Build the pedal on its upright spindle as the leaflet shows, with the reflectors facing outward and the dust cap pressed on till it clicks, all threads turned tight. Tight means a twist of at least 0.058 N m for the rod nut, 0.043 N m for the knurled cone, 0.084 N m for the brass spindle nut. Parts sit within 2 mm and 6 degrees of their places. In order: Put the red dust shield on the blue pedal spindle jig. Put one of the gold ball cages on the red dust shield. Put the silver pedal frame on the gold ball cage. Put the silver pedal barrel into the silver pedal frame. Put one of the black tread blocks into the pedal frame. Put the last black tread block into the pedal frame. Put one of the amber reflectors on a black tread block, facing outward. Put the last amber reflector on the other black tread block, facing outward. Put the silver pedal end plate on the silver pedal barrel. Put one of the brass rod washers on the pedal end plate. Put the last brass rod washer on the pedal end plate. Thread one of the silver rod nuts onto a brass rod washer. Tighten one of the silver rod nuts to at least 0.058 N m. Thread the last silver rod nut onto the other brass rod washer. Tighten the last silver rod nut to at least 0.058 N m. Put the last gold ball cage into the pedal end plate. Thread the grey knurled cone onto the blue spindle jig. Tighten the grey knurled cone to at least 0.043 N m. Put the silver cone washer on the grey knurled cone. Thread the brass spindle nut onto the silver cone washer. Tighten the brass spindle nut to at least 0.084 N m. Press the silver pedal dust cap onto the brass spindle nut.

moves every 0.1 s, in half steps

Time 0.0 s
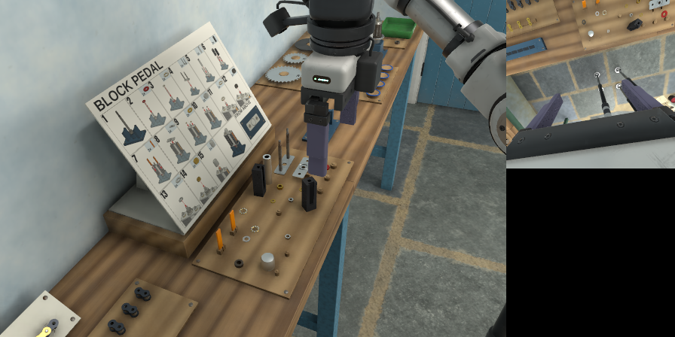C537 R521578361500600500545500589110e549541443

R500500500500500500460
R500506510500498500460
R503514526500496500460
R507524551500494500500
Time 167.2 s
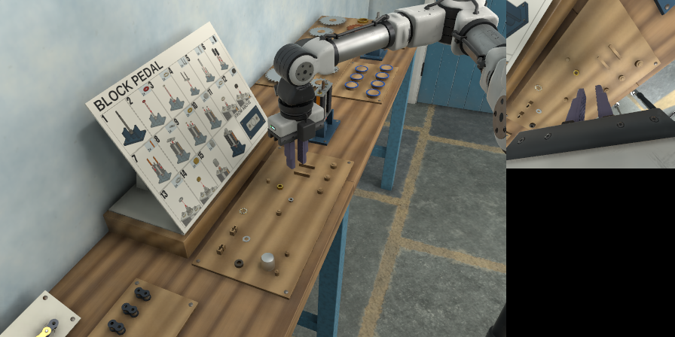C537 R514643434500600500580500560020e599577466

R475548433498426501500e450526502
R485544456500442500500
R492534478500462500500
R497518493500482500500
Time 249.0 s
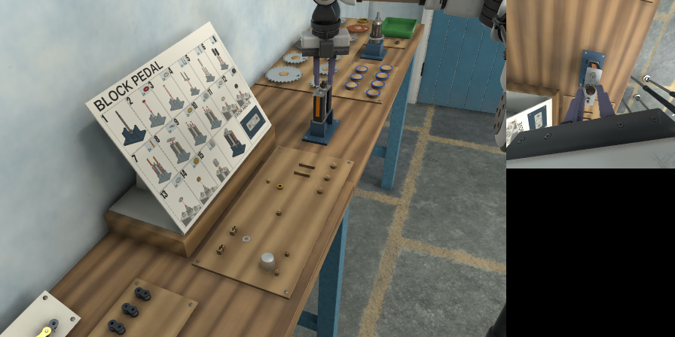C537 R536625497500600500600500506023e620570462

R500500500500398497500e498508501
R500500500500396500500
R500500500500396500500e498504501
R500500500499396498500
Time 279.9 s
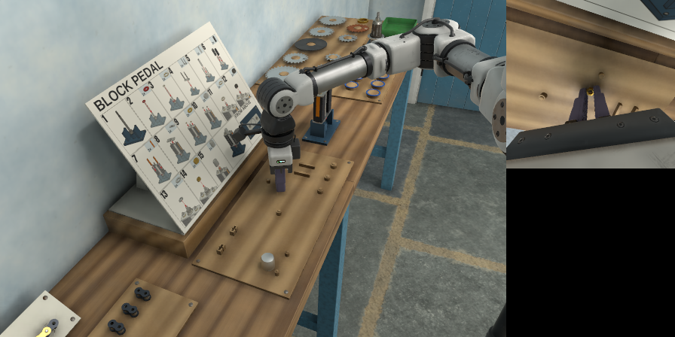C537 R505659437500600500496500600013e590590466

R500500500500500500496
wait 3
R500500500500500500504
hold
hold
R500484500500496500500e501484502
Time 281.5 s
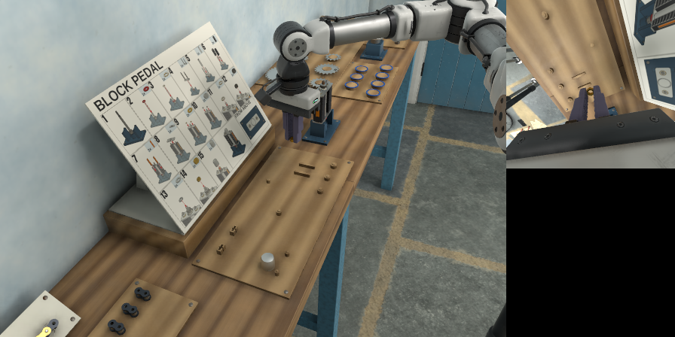C537 R515637456499600499416500555013e604578466

R539462571502416499500e543486493
R538460572502416499500e541484493
R538462570500418500500e531490493
R538460572500418500500e531492493
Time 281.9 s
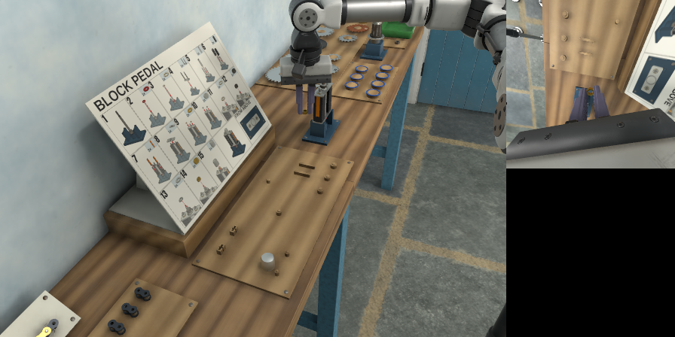C537 R523628472500600499400500495013e612575464

R538462572502416499500e528488493
R539462571502416499500e521486494
R538462570500418500500e515494496
R537464568500422500500e515496496
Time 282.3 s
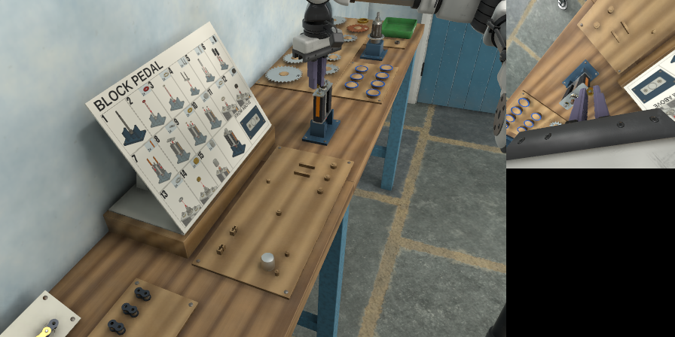C537 R531621486500600500417499444013e617573463

R532472562500428500500e506490498
R525486547502444499500
R517500530502462499500
R507504515500480500500
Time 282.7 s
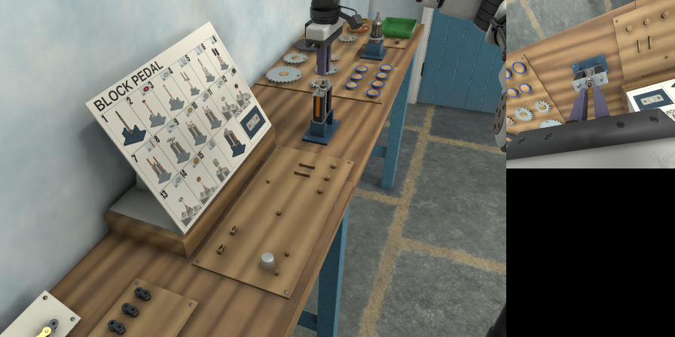C537 R536617497500600500450500414013e618572463

hold
R500500500
hold
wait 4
R500510500
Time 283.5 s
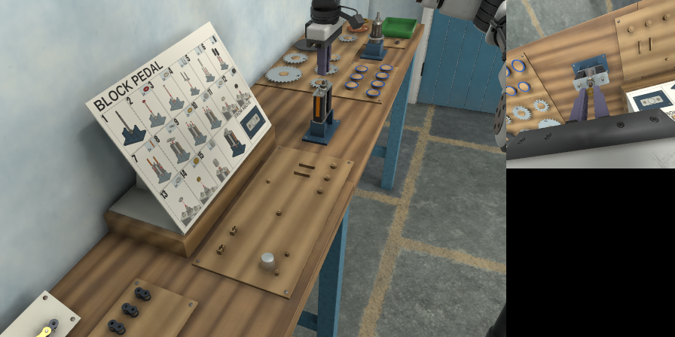C537 R536617497500600500450500413013e618573463

R500520500
R500522500502502499500
R500516500
R499514498
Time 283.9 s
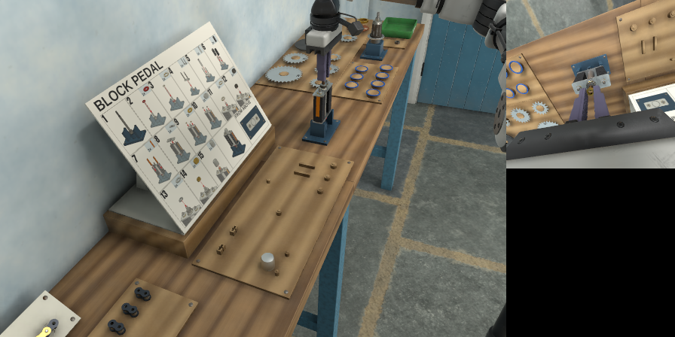C537 R536621497500600500450500414013e619575463

R500514500500502500500
R500512500
R500508500
hold
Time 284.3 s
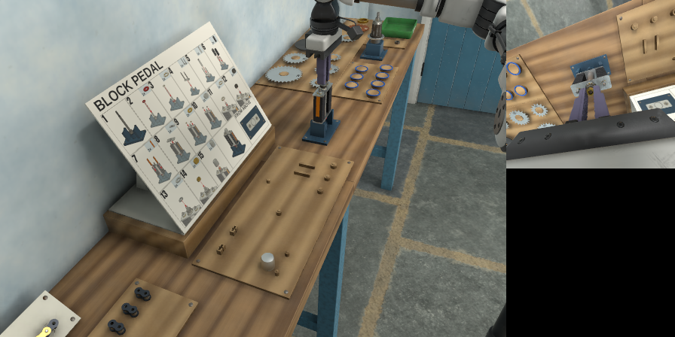C537 R536623497500600500449500414013e619576463

hold
R500504500500544500500e502494499
R500504500501586502500
R500504500501602502500e506494498
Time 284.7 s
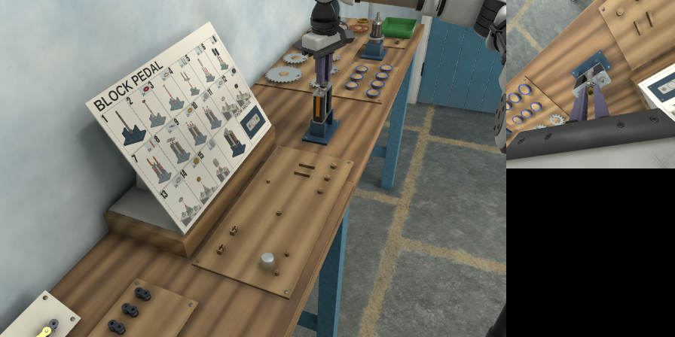C537 R536623497500600501419500442013e619576463

R500504500500602500500
R500504500500602500500e500498500
R500504500498602501500e500498500
R500504500498604501500
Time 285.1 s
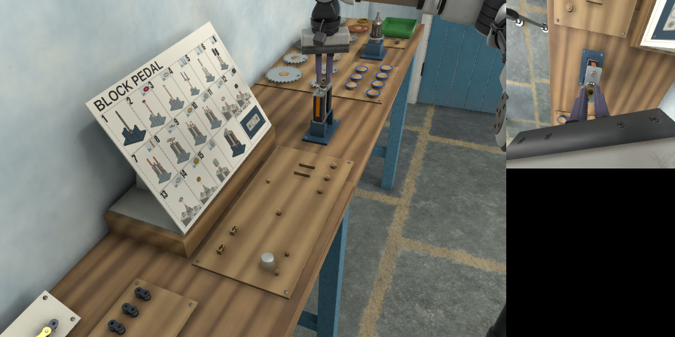C537 R536624497500600500400500505013e619574463

R500504500500604500500e502492499
R500504500500602500500
R500504500500602500500e502494499
R500504500500604500500
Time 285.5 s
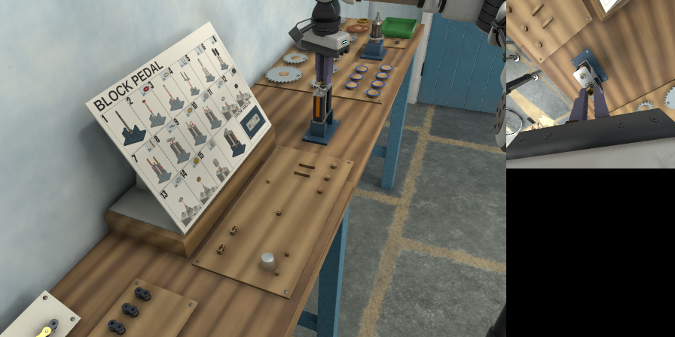C537 R537624497500600500440500580013e619573463

R500504500500604500500e503488497
R500504500500602500500
R500504500500602500500
R500504500500602500500e502494499
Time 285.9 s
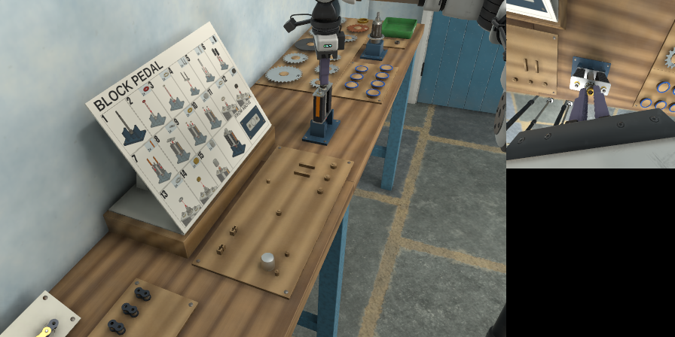C537 R537624497500600500503500600013e620571462

R498504501501602502500
R498504501500604500500e499488498
R498504501500604500500
R498504501500602500500e499488498
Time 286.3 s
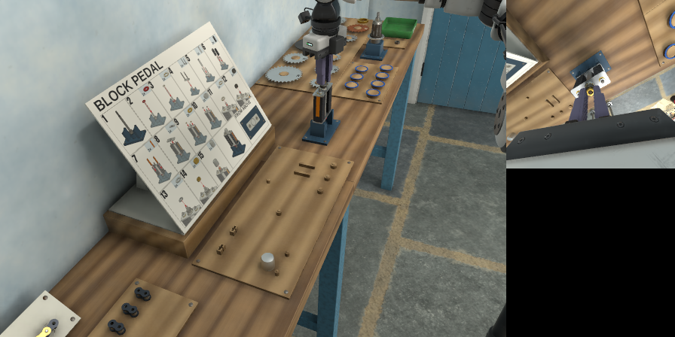C537 R537624496500600500579500562013e620569462

R498504501501602502500
R498504501501604502500e499486498
R498504501500604500500
R498502501500602500500
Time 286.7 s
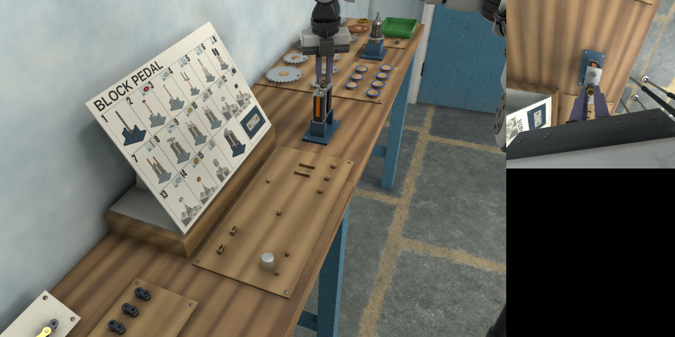C537 R536624496500600500600500499013e619566462

R498502501500602500500e500486497
R498502501501602502500
R498502501501602502500e502484496
R498502501500602500500
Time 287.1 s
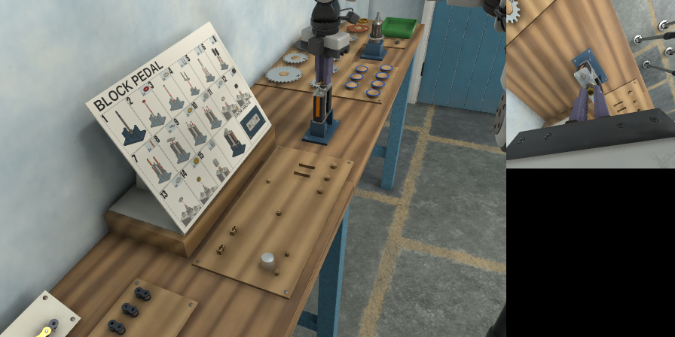C537 R536624496500600500564500423013e619563461

R498502501500602500500e497484497
R500502500501602502500
R500502500501596502500e499482496
R500502500500560500500
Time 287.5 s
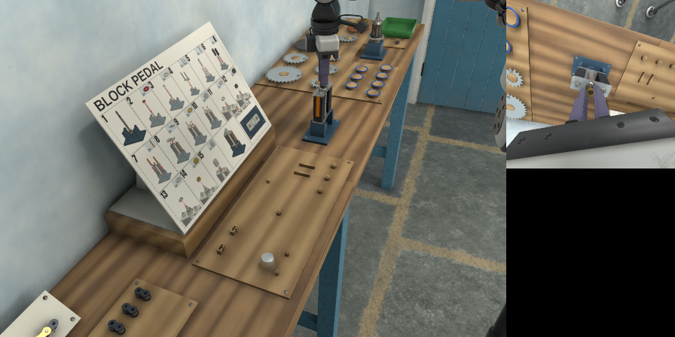C537 R536624496499600500503500400013e619560460

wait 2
R500502500500500500500
hold
R500502500500500500510
R500502500500500500509
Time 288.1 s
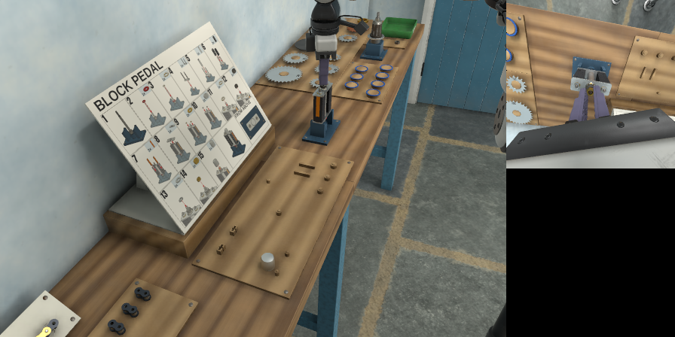C537 R536624496500600500494500400013e619559460

hold
hold
R500500500500492500500
R500498500500454500500
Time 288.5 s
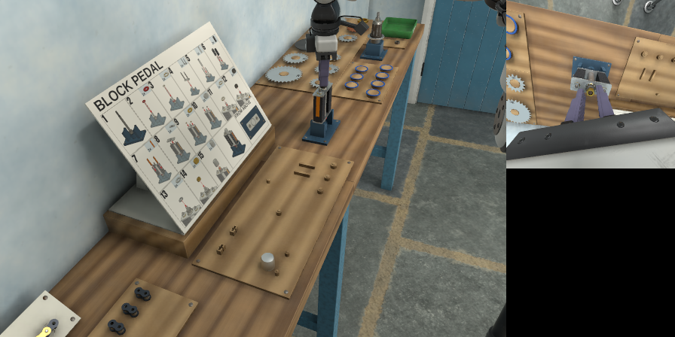C537 R536624496500600500500500400022e619560460

R500498500499414498500e498512504
R501498502499398498500
R498498501500394500500e504514502
R500502500500394500500
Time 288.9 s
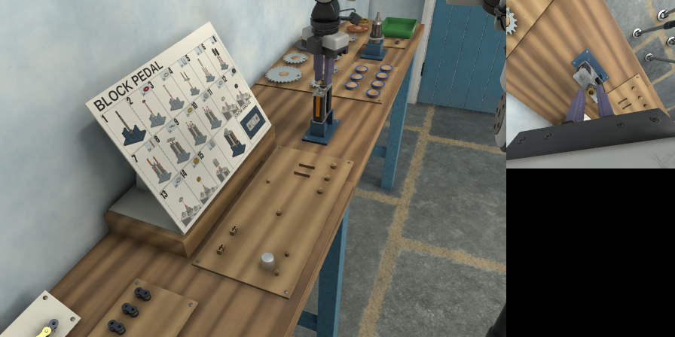C537 R536624497500600500570500428022e619563461

R500500500502394499500e500512503
R500500500500394500500
R500500500499394498500
R500502500499394498500e501512502
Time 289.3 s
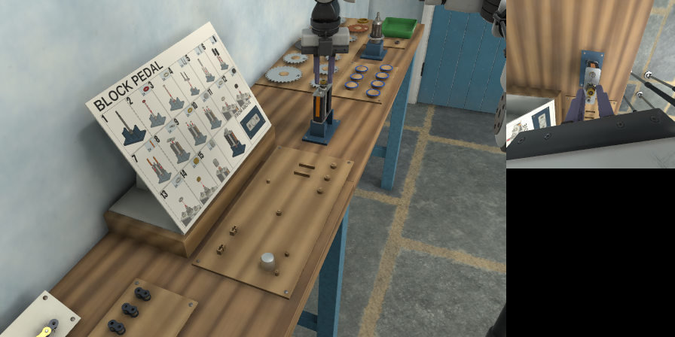C537 R536624497500600500600500500022e619567462

R500500500500394500500
R502500499500394500500e501510502
R500500500500394500500
R500500500502394499500e497510503
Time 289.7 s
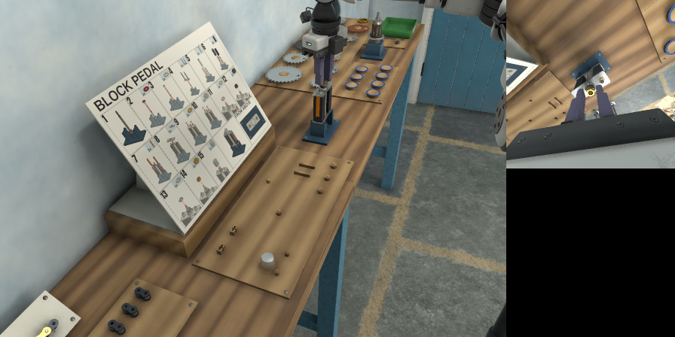C537 R536624497500600500576500565022e620569462

R500500500502394499500
R500500500499392498500e498508501
R500502500499392498500
R500500500500394500500e498506501
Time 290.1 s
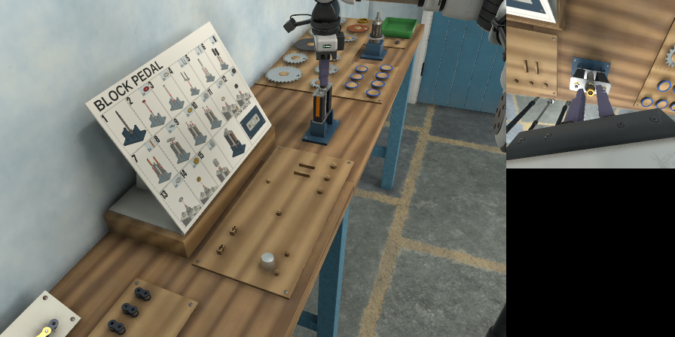C537 R536624497500600500495500600022e619572462

R500500500500394500500
R500500500502394499500e498506501
R500500500500394500500
R500500500499394498500e500502500
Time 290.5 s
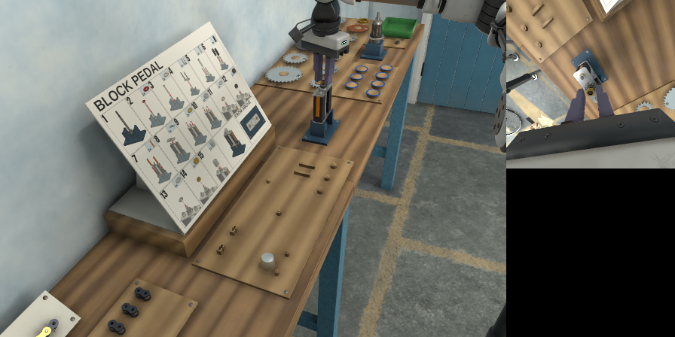C537 R536624497500600500425500566022e620573463

R500500500500394500500
R500500500500394500500
R500502500500394500500e498506501
R498500501502394499500
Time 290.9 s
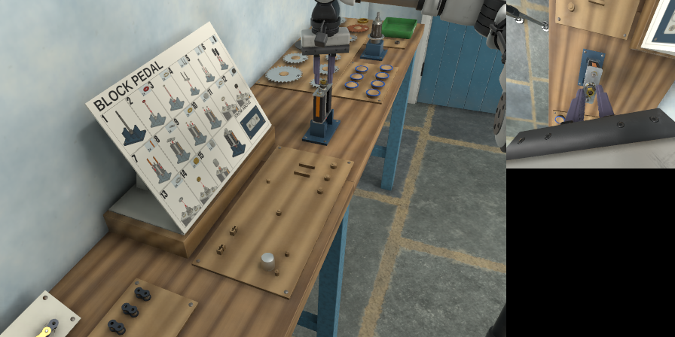C537 R536624497500600500400500492022e619575463

R500500500502400499500e500502500
R500500500500438500500
hold
R500500500500498500500
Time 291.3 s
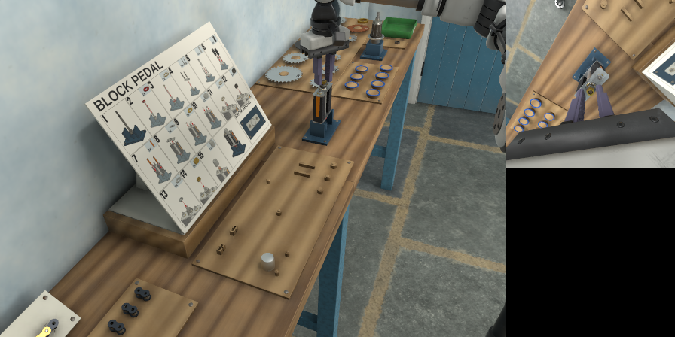C537 R536624497500600501410500455022e619575463

hold
R500500500500500500495
R500500500
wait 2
R500500500500500500495
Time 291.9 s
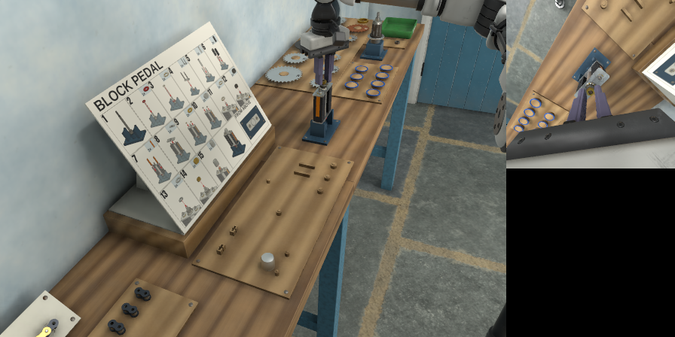C537 R536624497500600501410500455017e619575463

hold
R500500500500500500496
hold
R500500500500508500500
R500500500500544500500
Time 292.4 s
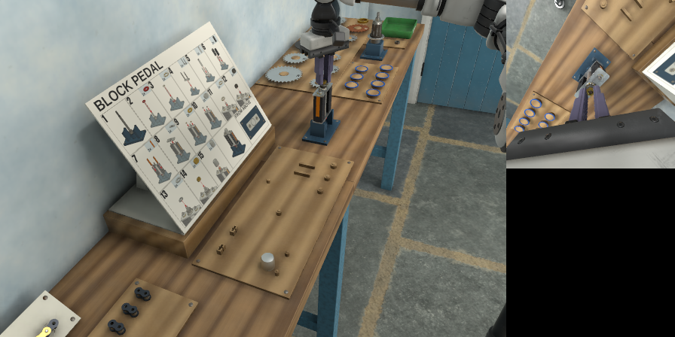C537 R536624497500600501409500457013e619575463

R500500500500584500504e502492499
R500500500500602500500
R500500500500606500500e502494499
R500500500501606502500
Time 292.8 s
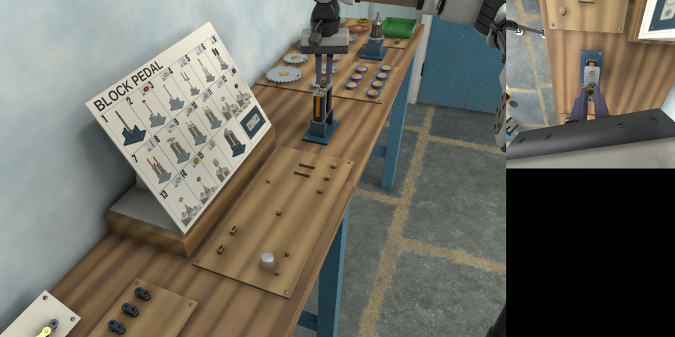C537 R537624497500600500404500526013e619574463

R500500500501606502500e502492499
R500500500501606502500
R500500500500606500500e502492499
R500500500498606501500e502490499
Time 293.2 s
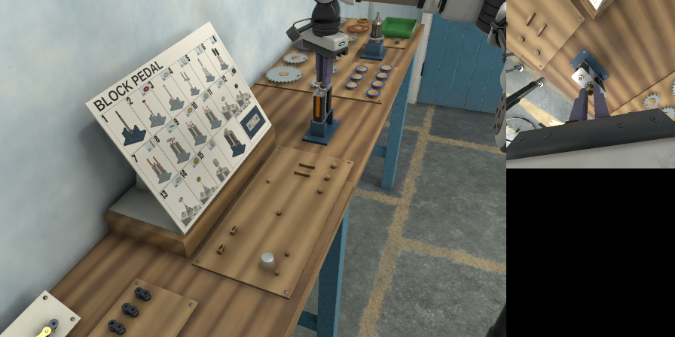C537 R537624497500600500452500588013e619573462

R498500501501606502500
R498500501501608502500e497490500
R498500501501608502500
R498500501501606502500e503490497
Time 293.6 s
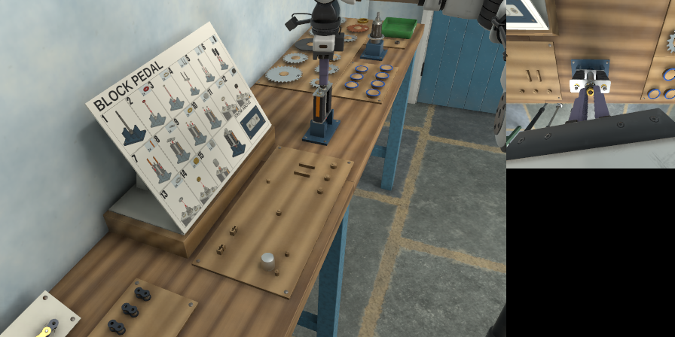C537 R537624496500600500531500595013e619571462

R498500501501606502500
R498500501501606502500e497488500
R498500501501606502500
R498500501501606502500e500484497
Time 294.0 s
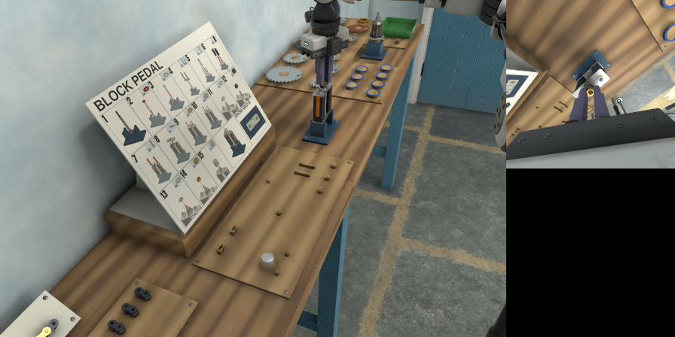C537 R537624496500600500585500553013e620569462

R500500503501606502500
R500500503501606502500e499486498
R500500503501606502500
R500500503501608502500e500486497
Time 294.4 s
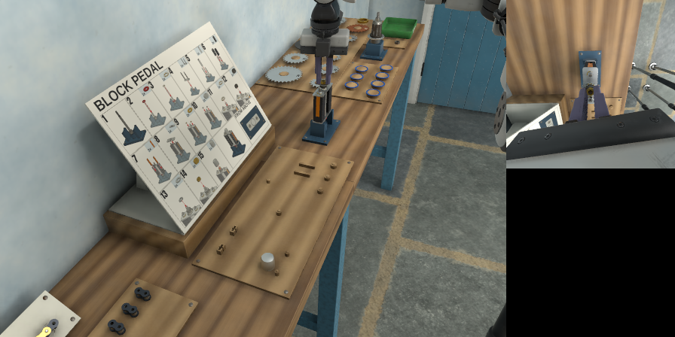C537 R536624496500600500597500476013e619566462

R500500503501608502500
R500500503501606502500e497482497
R500500503501606502500
R501500502501606502500e497480497
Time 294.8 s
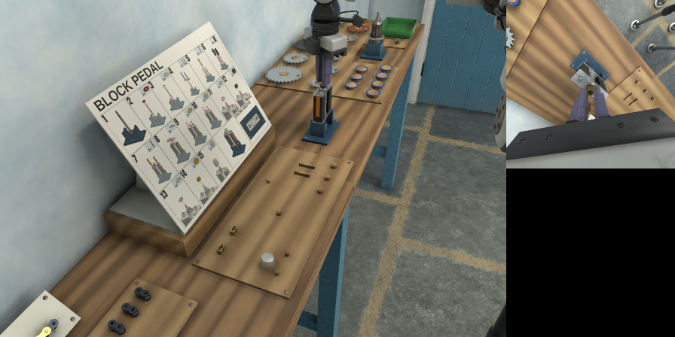C537 R536624496500600500541500409013e619563461

R501500502500598500510
R501500502500562500509
R501500502502522499500
hold
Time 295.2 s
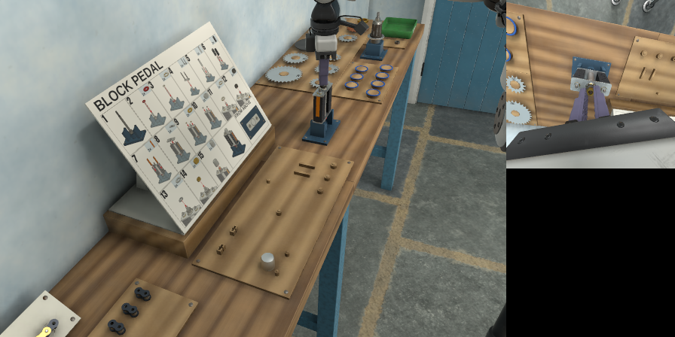C537 R536624497500600500494500400015e619560460

hold
hold
R499500498500492500500
R500500500500456500500
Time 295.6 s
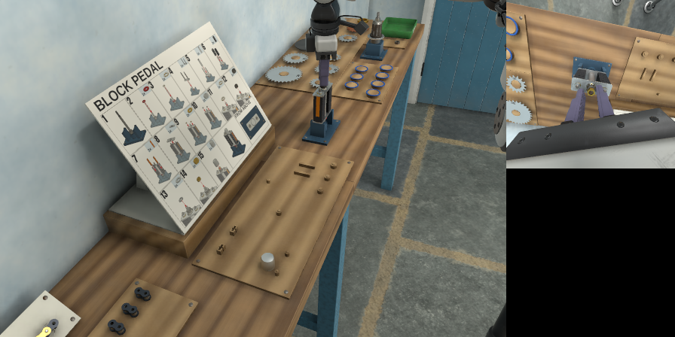C537 R536624497500600500496500400022e619560461

R500500500500416500500e500512503
R500500500500398500500
R500500500500394500500e504514502
R500500500499394498500
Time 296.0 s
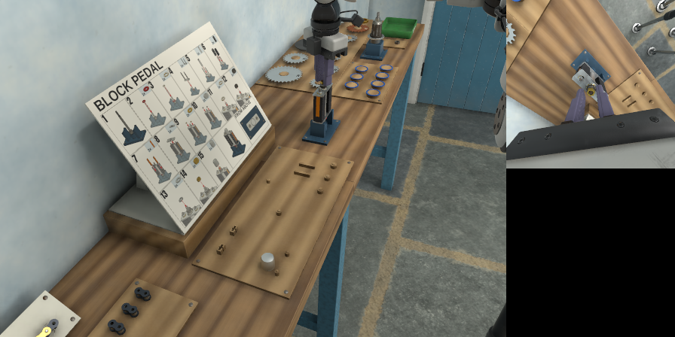C537 R536624497500600501562501422022e619564461

R500500500499394498500e500514503
R500500500499392498500
R500500500500392500500e501510502
R500500500500394500500
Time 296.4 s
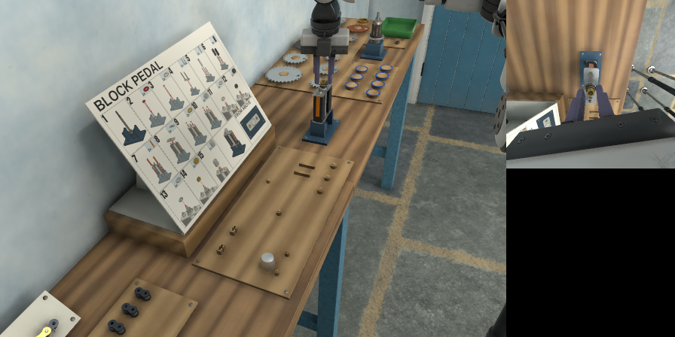C537 R536624497500600500600500491022e620567462

R500500500500394500500
R500502500499394498500e501514502
R500502500500394497500
R500500500502394499500e498506501
